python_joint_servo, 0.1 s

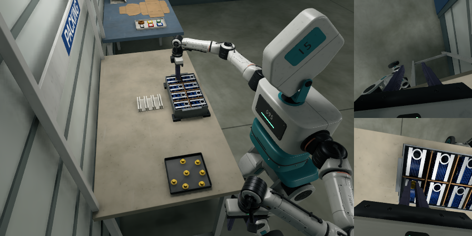R joints 110 86 -107 56 -91 93 -25, 341 -716 94, 1 0 -100, 9 100 0, 14. L joints 87 65 -72 111 95 -105 -58, 412 318 145, 0 0 -100, 97 -25 0, 60. Torso joints 321. Base. Camera 714 596 1038, -19 -69 -70, -96 28 -1
right.servo_j([1.920, 1.500, -1.861, 0.980, -1.582, 1.627, -0.439])
right.gripper.move(0.014)
left.servo_j([1.520, 1.133, -1.249, 1.940, 1.651, -1.837, -1.013])
left.gripper.move(0.060)
torso.move(0.321)
base.move(0.000, 0.000, 0.000)

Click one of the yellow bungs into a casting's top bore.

right.servo_j([1.918, 1.500, -1.863, 0.979, -1.578, 1.624, -0.440])
right.gripper.move(0.028)
